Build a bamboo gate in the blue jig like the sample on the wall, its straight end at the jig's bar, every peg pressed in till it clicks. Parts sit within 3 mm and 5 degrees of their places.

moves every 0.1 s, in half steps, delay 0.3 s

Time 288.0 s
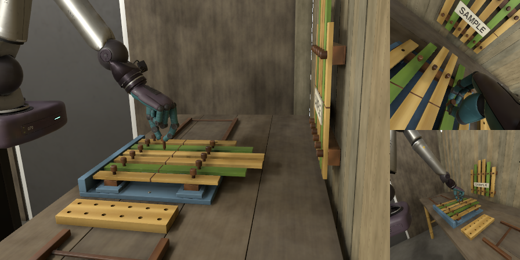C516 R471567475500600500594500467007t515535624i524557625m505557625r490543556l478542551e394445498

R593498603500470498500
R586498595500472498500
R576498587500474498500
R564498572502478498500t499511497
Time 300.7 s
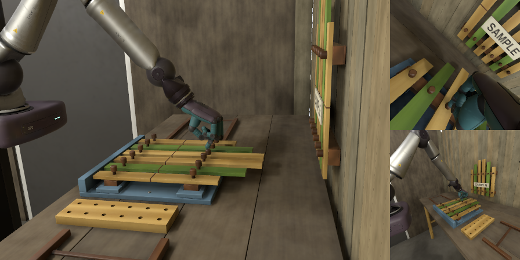C516 R501580486501600500599499488000t521544581i518541622m506544574r490540566l478539560e417460492

Ri498508503
hold
R492510499
R492488499i498509503
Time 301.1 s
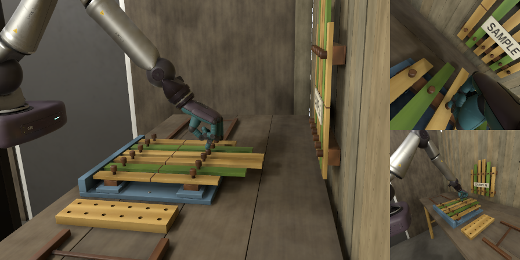C516 R501580486501600500599499488000t521543580i518541622m506544574r490540566l478539560e417460492

R491472491500502502500i498510503
R490464479500504500500i498509503
R487466460500508500500i499504501
R481480437500512500500i500501500
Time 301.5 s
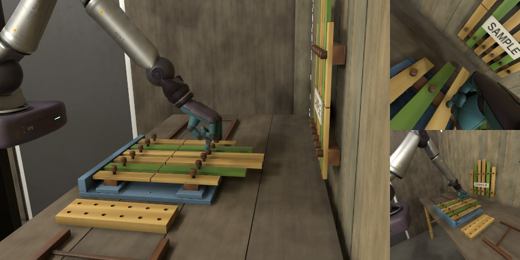C516 R500579486500600500599500488000t521543581i518546624m506544574r490540566l478539560e416460492

R480494429500514500500i500497499
R483506442500512500500
R488514462500508500500i500497499
R492522481i500499500
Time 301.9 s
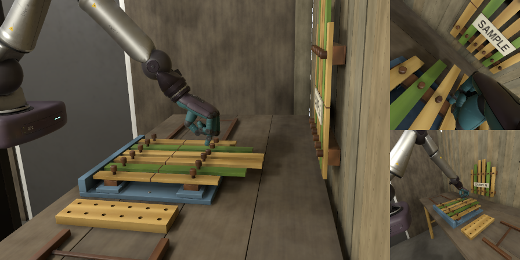C516 R498575479500600500599500483000t521544581i517550625m506544574r490540566l478539560e412457490

R497524492
R496526498
R496532500i500501501
R494536499i499503501
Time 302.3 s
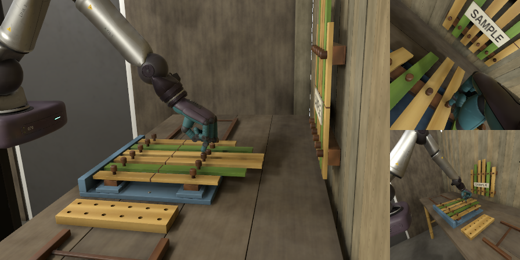C516 R497577472500600500598500479000t521544581i517547624m506544574r490540566l478539560e412458487

R494534499i499505502
Ri499504501
Ri499505502
Ri498509503
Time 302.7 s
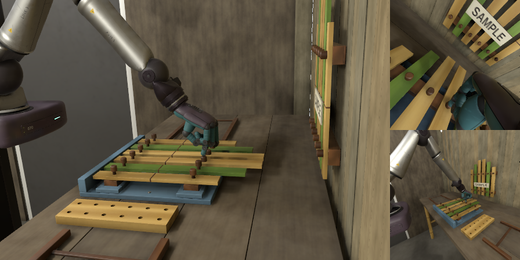C516 R497579472501600500598499478000t521543581i518543623m506544574r490540566l478539560e414460486

R488524501i498510504
hold
R490520501
R490502501i498512504
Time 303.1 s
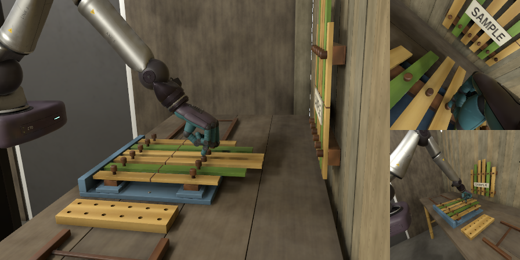C516 R498579472501600500598499478000t521544581i518542622m506544574r490540566l478539560e415460486

R488482499i498513504
R487470486500502502500
R490464469498506500500i499508502
R484472448500512500500i500498499
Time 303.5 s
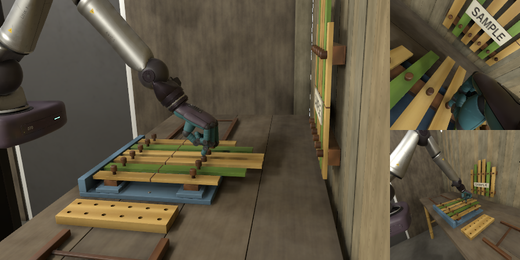C516 R497579472500600500598500478000t521544581i518546624m506544574r490540566l478539560e414460486

R480486431500514500500i500496499
R481500435500514500500
R486512450500510500500
R491520473
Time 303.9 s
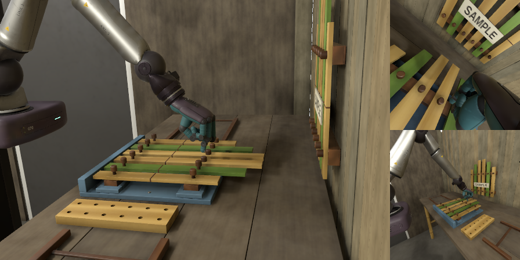C516 R495575467500600500597500474000t521544581i517549625m506544574r490540566l478539560e411457486

R493524487
R496526496
R494528499
R494534499
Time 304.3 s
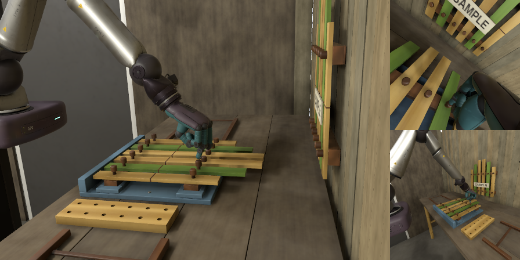C516 R493577459500600500595500469000t521544581i517548625m506544574r490540566l478539560e410458482

R492538499
hold
R490526501i499505502
hold
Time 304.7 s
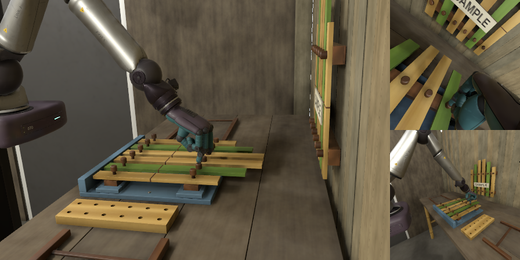C516 R494579459501600500595499469000t521544581i518545624m506544574r490540566l478539560e412459481

hold
R490502503
R488482499
R487470488500504502500i499506502
R487464470500506500500i499505501
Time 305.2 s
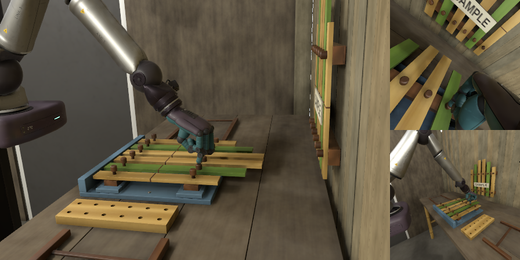C516 R494579458502600500595498469000t521544581i518544623m506544574r490540566l478539560e413460480

R482472448500512500500i500501500
R480486431500514500500i500499500
R481500435500514500500
R485512452500510500500
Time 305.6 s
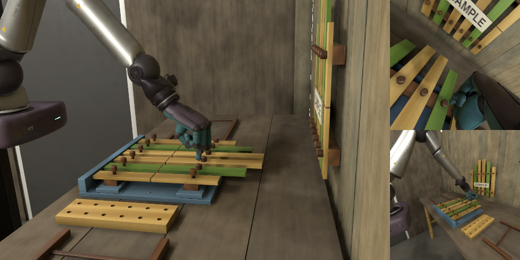C516 R492576457500600500595500468000t521544581i517550625m506544574r490540566l478539560e410458481

R491520473
R495524487
R496526496i500499500
R496528500
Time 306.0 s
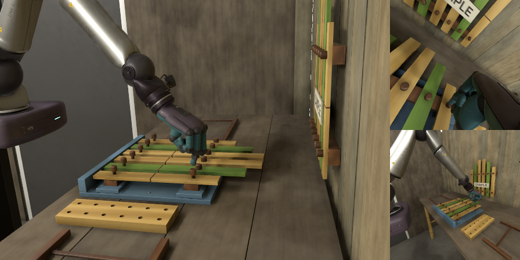C516 R489576446500600500592500460000t521544581i517548625m506544574r490540566l478539560e408458477

R494534501
R494536501
R494530501
hold
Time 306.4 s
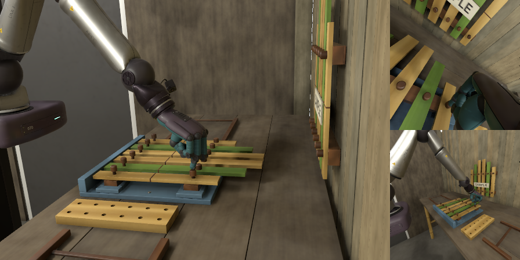C516 R490578445501600500592499460000t521544581i518545624m506544574r490540566l478539560e410459476

Ri499507502
R490524503i499508503
hold
Ri498509503
R490512503i499507502
R490490503i498508503
